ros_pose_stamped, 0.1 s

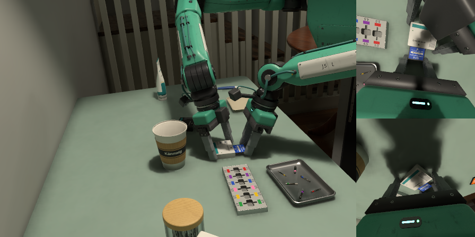R 663 -154 16, -4 27 -96, -99 -16 0, 88. L 621 -99 16, 26 -24 -94, -68 -73 0, 42. Camera 1293 337 500, -63 -65 -43, -68 73 -10
right_pose: {position: {x: 0.6625, y: -0.1538, z: 0.0156}, orientation: {x: -0.754, y: 0.642, z: 0.103, w: 0.090}}
right_gripper: {position: 0.0880}
left_pose: {position: {x: 0.6207, y: -0.0987, z: 0.0164}, orientation: {x: 0.915, y: -0.360, z: 0.167, w: 0.066}}
left_gripper: {position: 0.0423}

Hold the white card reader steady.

right_pose: {position: {x: 0.6611, y: -0.1521, z: 0.0136}, orientation: {x: -0.756, y: 0.640, z: 0.104, w: 0.091}}
right_gripper: {position: 0.0765}
left_pose: {position: {x: 0.6266, y: -0.1038, z: 0.0163}, orientation: {x: 0.915, y: -0.359, z: 0.169, w: 0.066}}
left_gripper: {position: 0.0305}
